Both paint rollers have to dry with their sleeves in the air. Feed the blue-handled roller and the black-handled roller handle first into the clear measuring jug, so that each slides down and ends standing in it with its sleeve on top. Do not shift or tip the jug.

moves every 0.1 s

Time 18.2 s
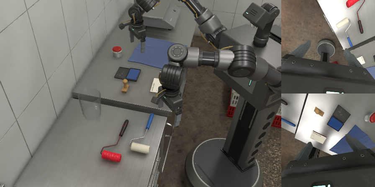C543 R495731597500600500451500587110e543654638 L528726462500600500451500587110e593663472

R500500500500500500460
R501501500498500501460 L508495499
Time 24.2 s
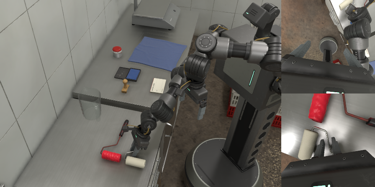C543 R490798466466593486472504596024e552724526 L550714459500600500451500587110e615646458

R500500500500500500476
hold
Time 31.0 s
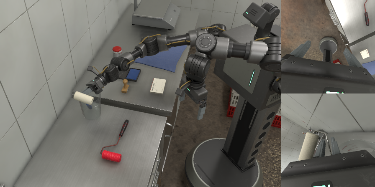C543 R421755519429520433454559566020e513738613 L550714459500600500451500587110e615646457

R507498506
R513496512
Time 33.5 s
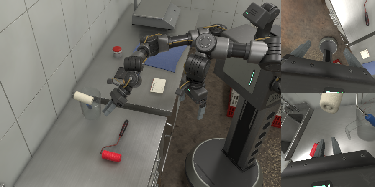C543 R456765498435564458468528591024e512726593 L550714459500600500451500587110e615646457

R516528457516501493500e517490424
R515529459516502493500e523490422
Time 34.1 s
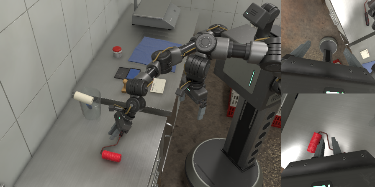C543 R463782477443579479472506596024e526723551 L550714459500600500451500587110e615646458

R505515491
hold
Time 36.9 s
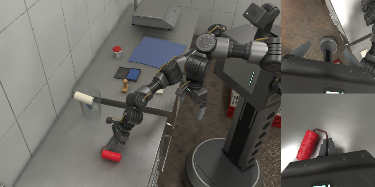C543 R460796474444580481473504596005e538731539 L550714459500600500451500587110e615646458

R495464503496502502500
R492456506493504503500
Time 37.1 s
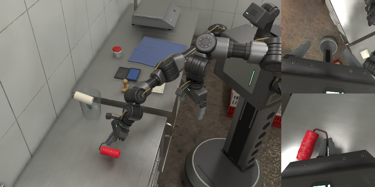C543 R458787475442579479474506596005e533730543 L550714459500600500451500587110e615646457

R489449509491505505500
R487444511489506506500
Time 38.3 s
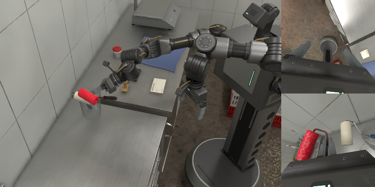C543 R440731498414540469494553585005e513724583 L550714459500600500451500587110e615646458

R485466535484509510500
R485469536484509509500
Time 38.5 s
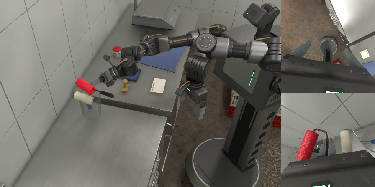C543 R437724505410531470495561579005e512725590 L550714459500600500451500587110e615646458

R486472537484509509500e496495535
R487474538485509510500
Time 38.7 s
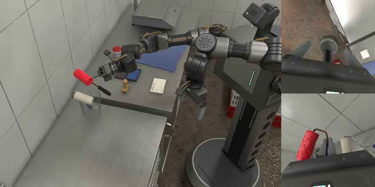C543 R433717514406520474496571570005e511724596 L550714459500600500451500587110e615646458

R488477540484509510500
R489481541484509510500
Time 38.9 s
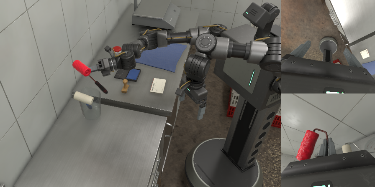C543 R431713522403511478495578563005e511723603 L550714459500600500451500587110e615646457

R490484541484509509500
R491487540485509509500e501489527
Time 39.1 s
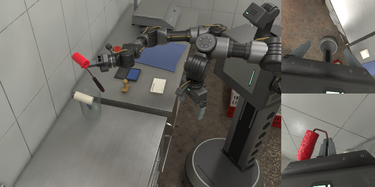C543 R429710528402505482494582556005e511722609 L550714459500600500451500587110e615646457

R492490540485509510500
R493493541485509510500
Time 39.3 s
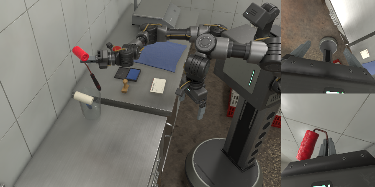C543 R427708538401495489491588546005e511720614 L550714459500600500451500587110e615646458

R495498540484509510500
R497501539484509509500
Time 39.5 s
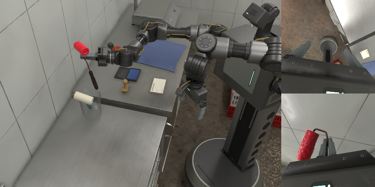C543 R427708546401488496487592537005e511718618 L550714459500600500451500587110e615646458

R499506536485509509500
R501508532486508509500e500488497
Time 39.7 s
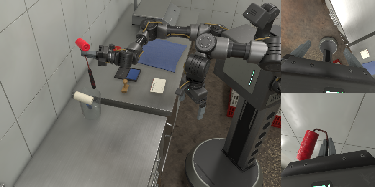C543 R426710553402483503484595528005e512717619 L550714459500600500451500587110e615646458

R504511525488507508500e499488491
R505510519490506506500e498489489
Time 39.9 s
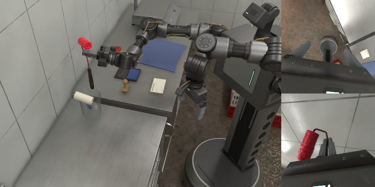C543 R427712558403478508480596522005e512714618 L550714459500600500451500587110e615646458

R504507510494504503500e498495491
R502502504
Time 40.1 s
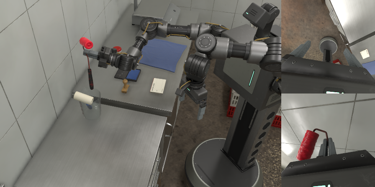C543 R428713559403477511479596519005e511713617 L550714459500600500451500587110e615646458

hold
hold
hold
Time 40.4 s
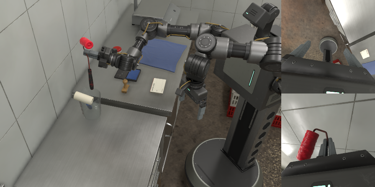C543 R428713559403477512479596519005e511713616 L550714459500600500451500587110e615646458

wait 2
R501499499
hold
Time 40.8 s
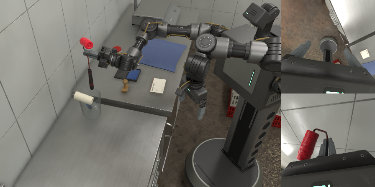C543 R428713559403477512479596519005e511713616 L550714459500600500451500587110e615646458

hold
hold
R501509497
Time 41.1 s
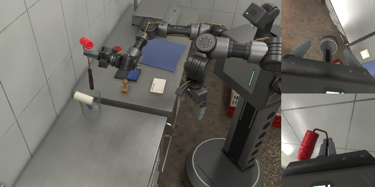C543 R428713559403477512479596519005e511713616 L550714459500600500451500587110e615646458

R501520494
R502531490e498517481
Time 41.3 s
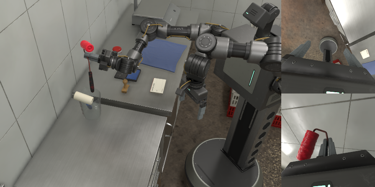C543 R428718558403477511479596519005e511714614 L550714459500600500451500587110e615646458

R502536488e497522477
R503543487e499525475
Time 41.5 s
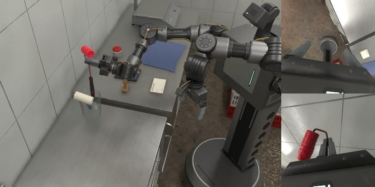C543 R429723556403477511479596519005e511718610 L550714459500600500451500587110e615646457

R503545488499500500500e500527476
R502547494495500500500e503530481
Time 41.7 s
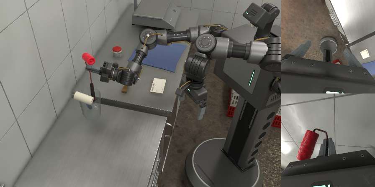C543 R429735553403477512479596518005e511723605 L550714459500600500451500587110e615646458

R501547500491500499500e504533487
R500545506489500498500e505531495
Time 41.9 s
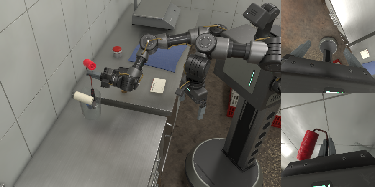C543 R429744553403478513480597511005e511730602 L550714459500600500451500587110e615646458

R500540507489500498500e506528499
R499531506491500498500
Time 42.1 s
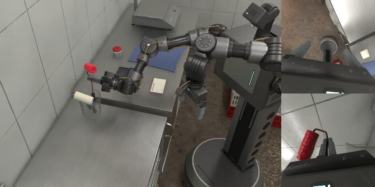C543 R429750555403480514481598506005e512735602 L550714459500600500451500587110e615646458

R500523504494500499500
R500516503495500499500e505517502
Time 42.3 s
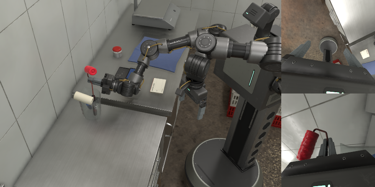C543 R429756556403482515482598501005e513739602 L550714459500600500451500587110e615646458

R500512503496499499500e503515502
R500506502e502509502
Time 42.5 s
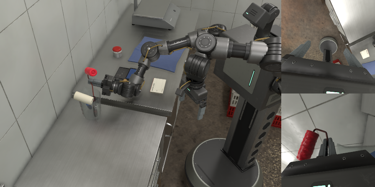C543 R429758556403483515482598498005e514743602 L550714459500600500451500587110e615646458

R500502501
hold
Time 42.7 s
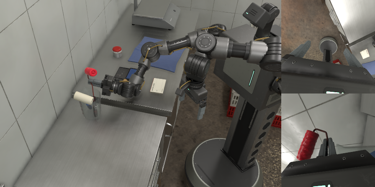C543 R429758556403483515482598498005e514743602 L550714459500600500451500587110e615646458

hold
hold
R500499500500500500515
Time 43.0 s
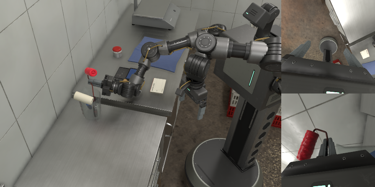C543 R429758556403483515482598498005e514743602 L550714459500600500451500587110e615646458

hold
hold
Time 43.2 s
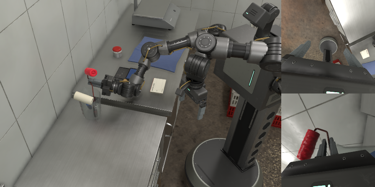C543 R429758556403483515482598498019e514743602 L550714459500600500451500587110e615646458

hold
R501500500
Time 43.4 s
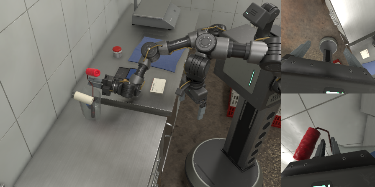C543 R429758556403483515482598498020e514743602 L550714459500600500451500587110e615646458

hold
Re501505499
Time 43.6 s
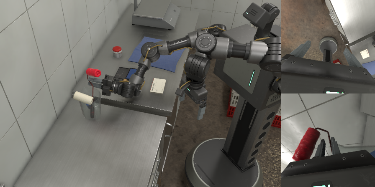C543 R429758556403483515483598498020e514743602 L550714459500600500451500587110e615646458

Re504514500
Re507522500
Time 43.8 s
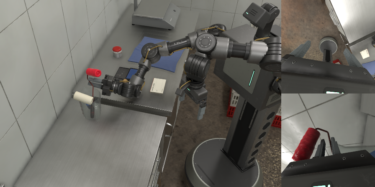C543 R429758556403483515483598498020e515745602 L550714459500600500451500587110e615646458

Re509525500
Re510526499
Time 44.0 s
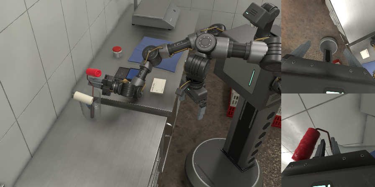C543 R429758556403483515483598498020e517750603 L550714459500600500451500587110e615646458

Re510525498
Re510524498
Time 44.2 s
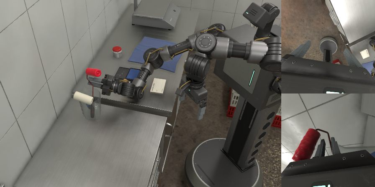C543 R429757557403483516482598497020e519755603 L550714459500600500451500587110e615646457

Re511523496
Re513525495
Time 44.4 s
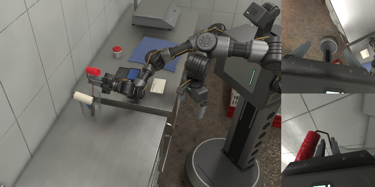C543 R429756558403482516482598497020e521759603 L550713460500600500451500587110e615646458

R501508494e514526493
R501510491e515527491
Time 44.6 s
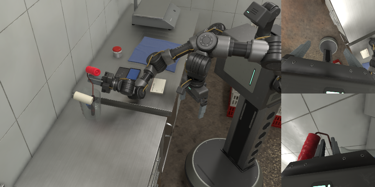C543 R429755559403482517481598497020e523763602 L550713460500600500451500587110e615645457

R497504494501500499500e497494500
Re497494501 L496502496
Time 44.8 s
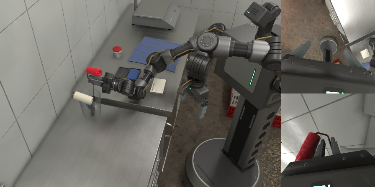C543 R429756558403482516482598497020e522762602 L551713460500600500451500587110e615645457

R496503497
R497502500500500500500 L495501500
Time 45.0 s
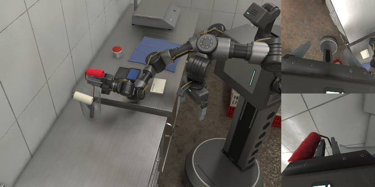C543 R428756556403483516482598497020e522761601 L550714458500600500451500587110e615646457

R499502503
R499502504
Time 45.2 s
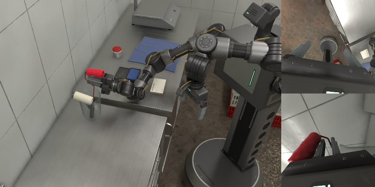C543 R428756556403482516482598497020e522761601 L550714459500600500451500587110e615646457

R499503504 L498500501
R500503504500500497500
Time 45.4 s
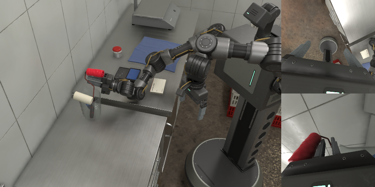C543 R428756557403482516482598497020e522761602 L550714459500600500451500587110e615646458

R502503503499499493500
R505501502499497491500
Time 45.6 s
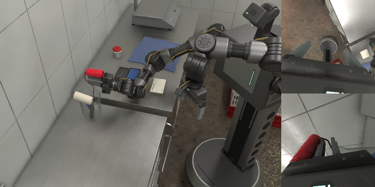C543 R428757558402486516486599497020e522761604 L549714459500600500451500587110e614646458

R508500498499495491500
R512501495499492492500
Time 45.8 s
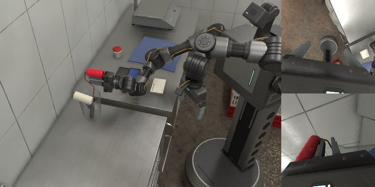C543 R430757558401493513492600496020e521760608 L549714460500600500451500587110e614646458

R516501495499490492500 L502500499
R521501497499487493500
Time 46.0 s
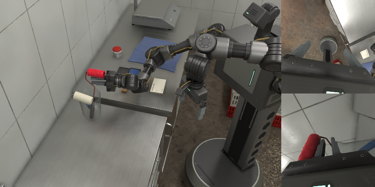C543 R433757557400498507498600495020e522760613 L550714459500600500451500587110e615646457

R526501497500485494500e504494542
R533498496500485497500e506493541
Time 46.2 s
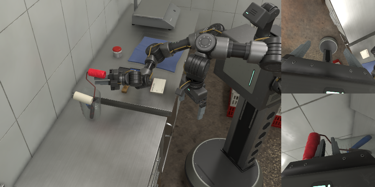C543 R439757556400503494503600495020e523759622 L550714460500600500451500587110e615646457

R539495494500485499500e507493538
R543488492500484500500
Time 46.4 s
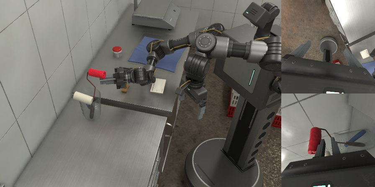C543 R447756555401503484504600495020e524758629 L550714460500600500451500587110e615645457

R543480492500485500500
R541475493500487500500
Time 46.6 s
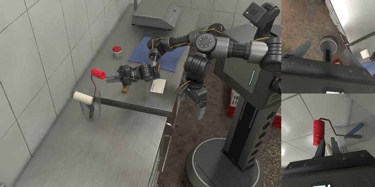C543 R453753553403504477505600495020e525756635 L550714459500600500451500587110e615645457

R536473494500489500500 L500500500
R526477495500492500500
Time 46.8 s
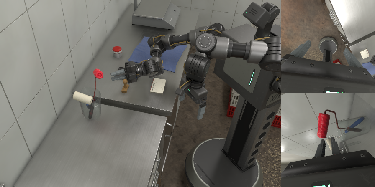C543 R462746552405504468505600496020e526754639 L550714459500600500451500587110e615645457

R516483497500495501500
R507491498
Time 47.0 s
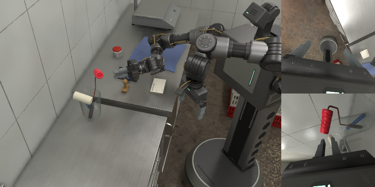C543 R465744552406503465505600496020e526752641 L550714459500600500451500587110e615645457

hold
hold
hold
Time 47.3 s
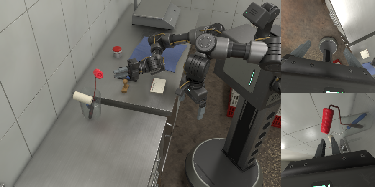C543 R465743552406503465505600496020e526752641 L550714459500600500451500587110e615645457

hold
R509490498500497500540e498489506
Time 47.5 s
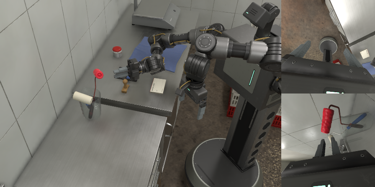C543 R465743552406503465505600496020e526752641 L550714459500600500451500587110e615645457

R517481496500494500540
R522475495500493500540
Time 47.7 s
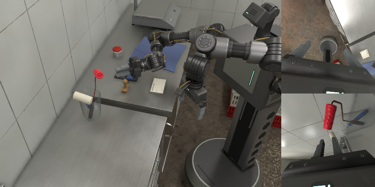C543 R469739551408503461505600496033e526748643 L549714459500600500451500587110e615646457

R520477496500494499540
R513485497500496500530
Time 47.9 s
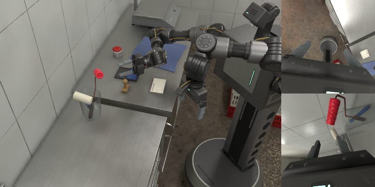C543 R472734550410503458505600496061e525745646 L550714459500600500451500587110e615646457

hold
R501500499
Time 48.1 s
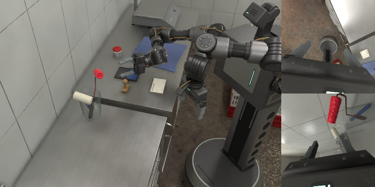C543 R473734550410503457505600497070e525744647 L550714459500600500451500587110e615646457

hold
hold
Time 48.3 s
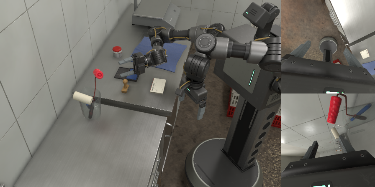C543 R473734550410503457505600497070e525744647 L549714459500600500451500587110e615646457

hold
R500500500
